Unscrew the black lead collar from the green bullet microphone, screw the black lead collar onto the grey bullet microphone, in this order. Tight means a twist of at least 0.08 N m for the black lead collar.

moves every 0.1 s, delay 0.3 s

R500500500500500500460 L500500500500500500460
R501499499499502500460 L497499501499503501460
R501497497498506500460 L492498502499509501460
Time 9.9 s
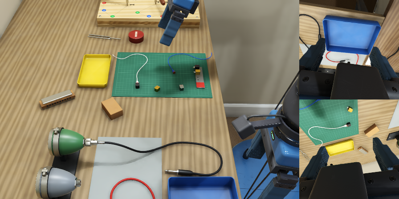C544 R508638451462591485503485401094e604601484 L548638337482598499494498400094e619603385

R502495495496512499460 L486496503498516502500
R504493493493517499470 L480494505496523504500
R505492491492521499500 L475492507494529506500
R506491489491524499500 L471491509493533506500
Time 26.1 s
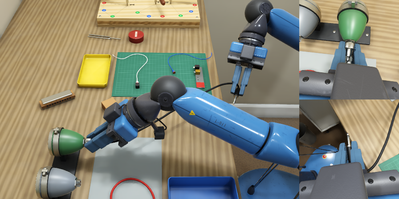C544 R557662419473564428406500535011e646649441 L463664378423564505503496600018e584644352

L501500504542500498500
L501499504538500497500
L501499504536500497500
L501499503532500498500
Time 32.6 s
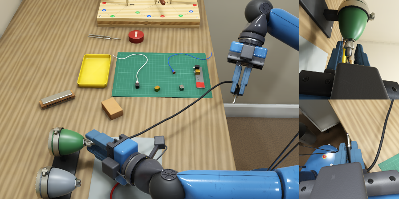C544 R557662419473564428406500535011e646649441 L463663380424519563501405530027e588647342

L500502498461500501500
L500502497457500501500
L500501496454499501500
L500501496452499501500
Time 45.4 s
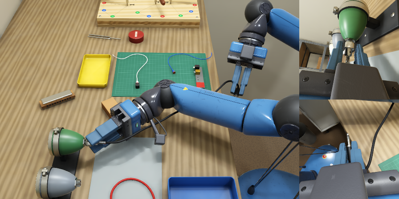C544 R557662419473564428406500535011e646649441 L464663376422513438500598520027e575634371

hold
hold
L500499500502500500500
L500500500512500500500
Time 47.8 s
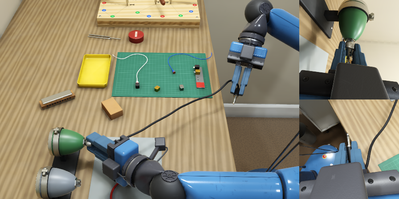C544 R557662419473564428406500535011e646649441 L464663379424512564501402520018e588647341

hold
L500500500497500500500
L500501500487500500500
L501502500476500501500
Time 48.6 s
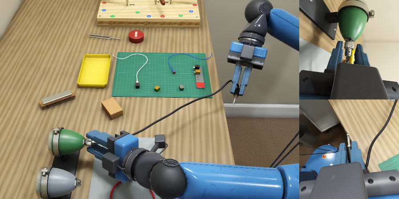C544 R557662419473564428406500535011e646649441 L464664380425532557501413550027e588647343

L499501497455499501500
L499501496452499501500
L500500496450500501500
L500500496449500501500
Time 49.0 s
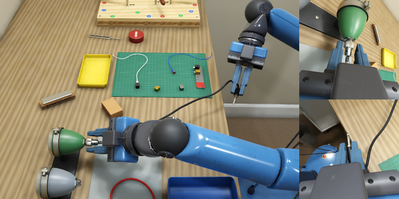C544 R557662419473564428406500535011e646649441 L464665379424559527502460592027e586645348

L500499496449499502500
L500499497450500502500
L501499497450500501500
L501498497449500501500
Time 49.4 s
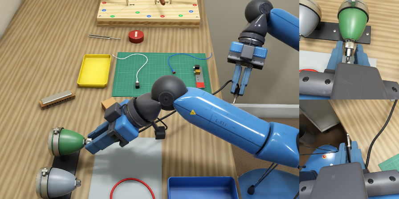C544 R557662419473564428406500535011e646649441 L464664377423560479501535594027e582642359

L500497499452500501500
L500497500461500501500
L501497500472500501481
L501499500486500501500
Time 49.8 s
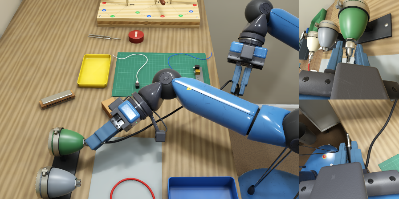C544 R557662419473564428406499535011e646649441 L464664376422529444501590544027e577637368

hold
hold
L500499499
hold
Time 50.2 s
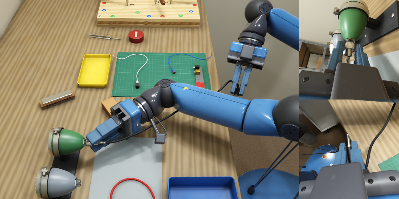C544 R557662419473564428406500535011e646649441 L464663376422513439500598520018e575634371

L500499499504500500500
L500500499514500500500
L500501499526499499500
L500502500538499499500
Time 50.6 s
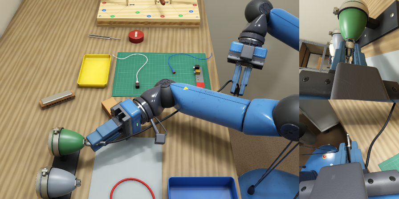C544 R557662419473564428406500535011e646649441 L464663376422514439501597522018e575634371

L500503501547500499500
L500503501549500499500
L500503502549499499500
L500502502550499499500
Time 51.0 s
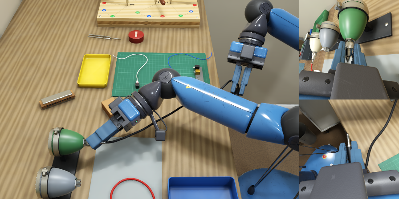C544 R557662419473564428406500535011e646649441 L464664376423546456502571570018e579639364

L500502503550499499500
L500502503550499498500
L500501504549499498500
L500500504548499498500
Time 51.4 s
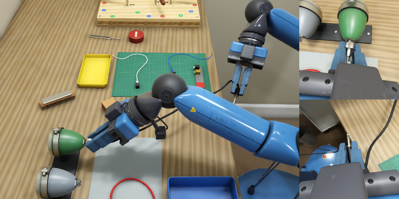C544 R557662419473564428406499535011e646649441 L464664377423564500503503600018e583644354

L500500504546499498500
L500499504542499498500
L500499504538499498500
L500498503535499498500
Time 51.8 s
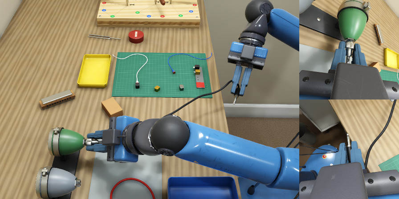C544 R557662418473564428406499535011e646649441 L464664378424548544503434575018e587646345

L500498503531500498500
L500498503524500498510
L500499503513500498509
L500499503
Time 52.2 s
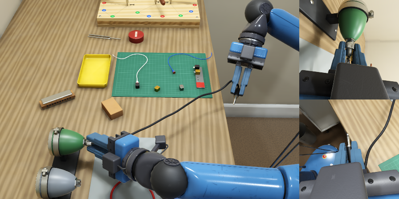C544 R557662419473564429406500535011e646649441 L464663379424519563502405531018e588647342

hold
hold
hold
L500500500495500500500
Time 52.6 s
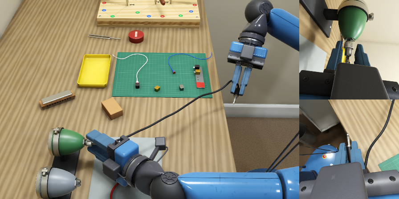C544 R557662419473564428406499535011e646649441 L464663380425512564500402520028e588647341

L500501499484500501500
L501502500475500501500
L501502500468500501500
L500502499464500501500
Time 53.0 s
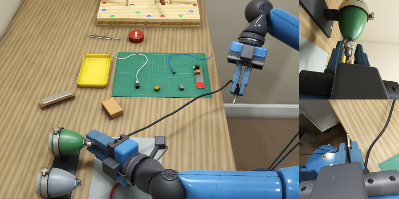C544 R557662419473564428406500535011e646649441 L464663379425520563501405531027e588647342

L499502498461500501500
L499502497457499501500
L500501496454499501500
L500501496451500501500
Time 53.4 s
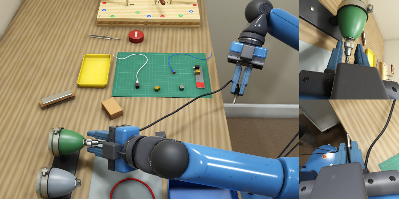C544 R557662419473564428406500535011e646649441 L464664379424548545502434575027e587646345

L500500496450500501500
L500500496449499501500
L500499496449499502500
L500499497449500501500
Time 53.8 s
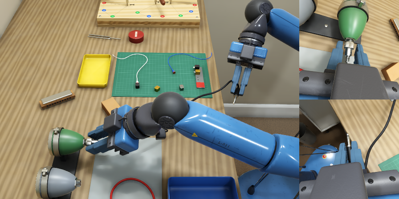C544 R557662419473564428406500535011e646649441 L464665378423564501502501600027e583644354

L500499498449500501500
L500497498450500501500
L501497499454500501500
L501497500463500501500
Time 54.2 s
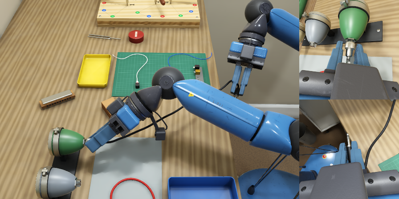C544 R557662419473564428406500535011e646649441 L464664376423545456501571571027e580639364

L501498500475500501500
L500499500488500500500
L500500499497500500500
hold
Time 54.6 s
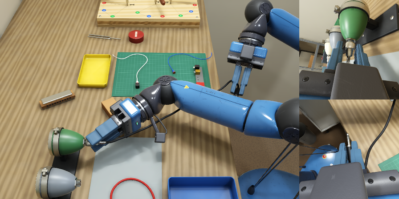C544 R557662419473564428406500535011e646649441 L464663376422514439500597522027e575634371

hold
hold
L500500500500500500481
hold
hold
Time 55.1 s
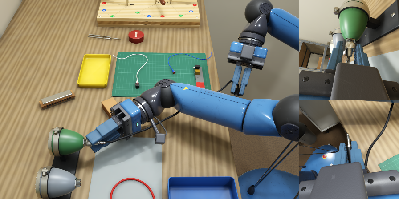C544 R557662419473564428406500535011e646649441 L464663376422513438500598520027e575634371

hold
hold
hold
L500499500506500500500
L500500500517500500500
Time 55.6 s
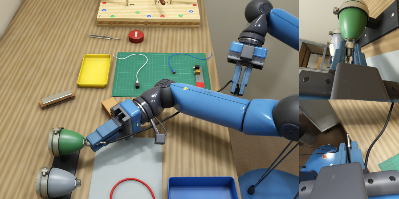C544 R557662419473564428406500535011e646649441 L464663376422513438501598520018e575634371

L501501500529500499500
L501502500540500499500
L501502501547499499500
L500502502549499499500
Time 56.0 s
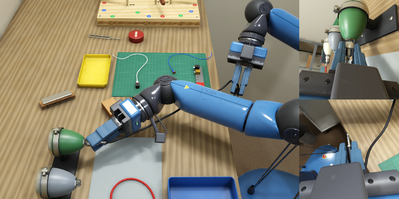C544 R557662419473564428406500535011e646649441 L464664376422529444501590544018e578637368

L500502502549499499500
L500502503549499499500
L500501503549499499500
L500501504550499499500
